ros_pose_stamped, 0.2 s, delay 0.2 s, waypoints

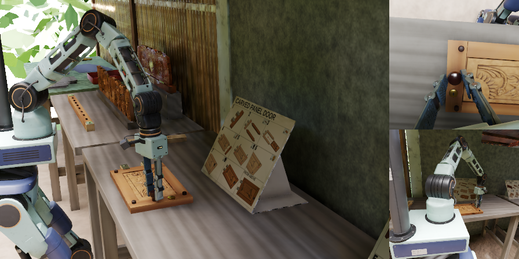R 403 -371 54, 0 1 -100, -44 90 1, 35. Base. Camera 235 -1980 686, 18 95 -26, 98 -20 -5
pose: {position: {x: 0.4025, y: -0.3707, z: 0.0538}, orientation: {x: -0.223, y: 0.975, z: 0.005, w: 0.001}}
gripper: {position: 0.0351}
base: {forward: 0.0000, left: 0.0000, turn_left: 0.000}

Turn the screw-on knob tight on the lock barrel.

pose: {position: {x: 0.4035, y: -0.3720, z: 0.0538}, orientation: {x: -0.221, y: 0.975, z: 0.005, w: 0.002}}
gripper: {position: 0.0209}
base: {forward: 0.0001, left: 0.0002, turn_left: 0.000}
